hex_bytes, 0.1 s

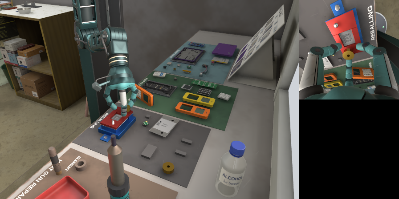R -96 451 668, 0 100 0, -24 0 97, 48, tips 0 -31 152, 26 15 152, -30 17 153. Base. Camera 518, 0 53 85, 100 0 0

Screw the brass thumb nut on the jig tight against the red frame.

7A880A7FB800800800B2C800800800800800800800800800800800800
